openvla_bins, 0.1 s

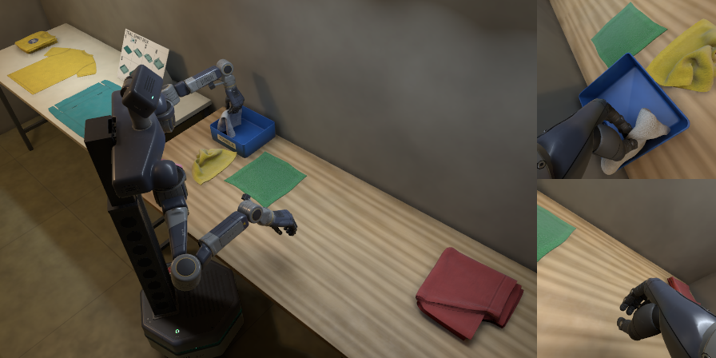R 56 195 1771, 13 68 72, 87 -43 25, 11, tips 15 34 124, 21 59 125, 4 59 125, -13 60 122, -28 62 109. L -191 -342 2337, -27 45 85, -68 -71 16, 4, tips 17 -31 126, 21 -50 126, 8 -50 126, -13 -47 122, -28 -49 110. Base. Camera 2305, -6 -72 -69

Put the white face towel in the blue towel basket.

128 128 128 128 128 128 29 128 128 128 128 128 128 128 128 128 128 128 128 128 128 128 129 131 131 129 127 129 1 128 128 128 128 128 128 128 128 128 128 128 128 128 128 128 128 128 128
